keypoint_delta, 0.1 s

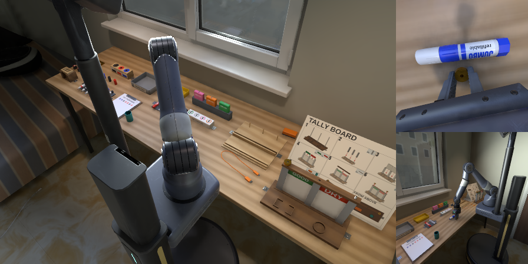R -158 999 960, 0 100 0, 87 0 -50, 26. Base. Camera 1792, -3 71 71, 100 4 0

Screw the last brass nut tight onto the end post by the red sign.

R500496500521501488479501513 B500500500
